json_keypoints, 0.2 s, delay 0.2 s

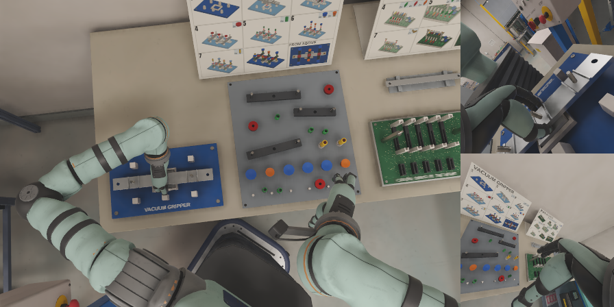R 341 35 399, 0 0 -100, 100 0 0, 81, tips 13 -10 103, 18 89 104, 3 90 105. L 199 386 36, 0 0 -100, 78 63 0, 28, tips 13 -18 104, 20 -59 105, 5 -59 105. Base. Camera 228 167 1042, 14 10 -99, 55 -84 0
{"right": {"points": [340.9, 34.9, 518.6, 290.7, 34.8, 398.6, 391.3, 34.8, 398.6], "thumb": [12.6, -10.3, 103.3], "index": [17.8, 89.0, 104.3], "middle": [3.4, 89.6, 105.3]}, "left": {"points": [198.3, 386.3, 156.4, 217.4, 401.5, 36.5, 179.8, 371.0, 36.4], "thumb": [12.9, -17.6, 104.4], "index": [20.2, -58.6, 105.3], "middle": [5.4, -58.7, 105.3]}, "base": [0.0, 0.0, 0.000]}

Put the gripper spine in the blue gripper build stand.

{"right": {"points": [340.9, 35.1, 518.6, 290.7, 34.9, 398.5, 391.3, 35.0, 398.6]}, "left": {"points": [198.8, 386.3, 159.4, 220.0, 403.3, 39.5, 178.1, 369.4, 39.4], "thumb": [12.8, -14.6, 104.6], "index": [20.2, -62.0, 105.5], "middle": [5.4, -62.0, 105.6]}, "base": [0.0, 0.1, 0.000]}
